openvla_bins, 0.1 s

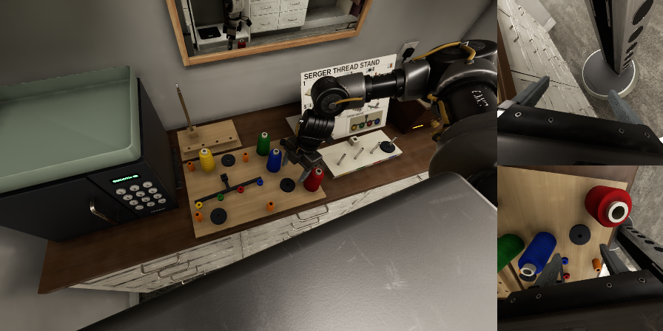R 153 18 715, -13 61 78, 59 68 -44, 72. L -214 451 555, 65 26 72, -39 92 1, 110. Base. Head -22 57. Camera 1620, 0 -54 -84

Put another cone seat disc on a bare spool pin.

127 134 135 127 128 128 166 128 128 128 128 128 128 255 128 128 128 128 128
